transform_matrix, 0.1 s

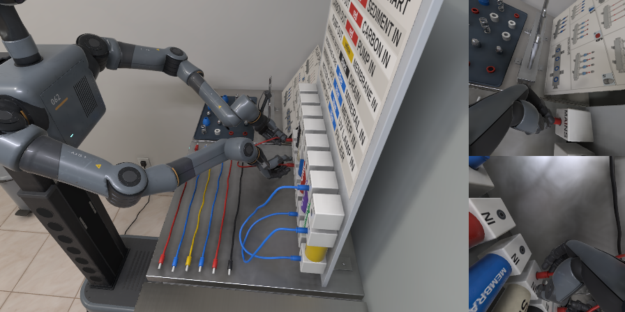R 748 91 80, 84 52 -14, -15 -2 -99, 30, tips 17 24 124, 26 70 125, 6 70 125, -15 70 122. L 739 240 83, 82 -26 -51, 17 -74 65, 0, tips 12 -46 123, 23 -46 123, 6 -55 126, -13 -47 121. Base. Camera 664 -667 791, -10 74 -67, 99 11 -3
right matrix: 0.518 -0.146 0.843 0.748 -0.854 -0.023 0.520 0.091 -0.056 -0.989 -0.136 0.080; gripper: 0.030; thumb: 0.017 0.024 0.124; index: 0.026 0.070 0.125; middle: 0.006 0.070 0.125; ring: -0.015 0.070 0.122
left matrix: 0.551 0.169 0.817 0.739 0.620 -0.738 -0.265 0.240 0.559 0.653 -0.512 0.083; gripper: 0.000; thumb: 0.012 -0.046 0.123; index: 0.023 -0.046 0.123; middle: 0.006 -0.055 0.126; ring: -0.013 -0.047 0.121
base: 0.000 0.000 0.000

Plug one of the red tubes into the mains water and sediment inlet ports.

right matrix: 0.517 -0.147 0.843 0.748 -0.854 -0.024 0.520 0.091 -0.057 -0.989 -0.138 0.080; thumb: 0.017 0.023 0.124; index: 0.025 0.070 0.125
left matrix: 0.542 0.161 0.825 0.754 0.621 -0.738 -0.263 0.239 0.567 0.655 -0.500 0.083; thumb: 0.021 -0.077 0.107; index: 0.023 -0.033 0.116; middle: 0.006 -0.039 0.119; ring: -0.013 -0.048 0.121
base: 0.000 0.000 0.001
